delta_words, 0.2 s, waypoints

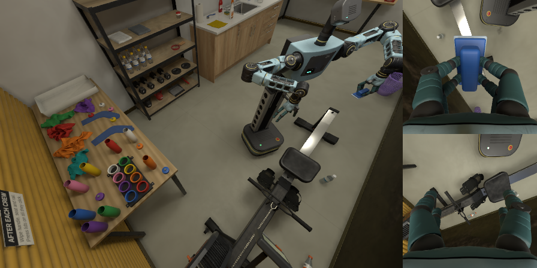R 522 776 651, 0 100 0, 95 0 31, 112, tips 19 -66 131, 19 66 131, -19 66 131, -19 -66 131. L 1154 777 856, 0 100 1, -41 -1 91, 23, tips 19 20 130, 19 -20 131, -19 -20 131, -19 19 131. Base. Camera 1869, -4 83 56, 100 5 0

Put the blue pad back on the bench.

R left 1m500500500r500500500 L left 1 up 1 tipaway 0 close 15t500474487i499541475m500542473r500457469 B490442451
